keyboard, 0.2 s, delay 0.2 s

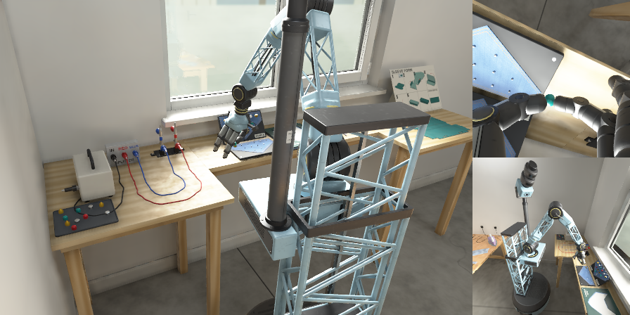R 15 707 1521, -12 97 20, -67 7 -74, 8, tips 0 -19 158, 30 95 177, 0 13 160, -30 95 177. Base. Camera 773, 1 46 89, 100 -3 0

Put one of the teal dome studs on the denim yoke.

> d23 f3 w37 k5 q1 l1 x8
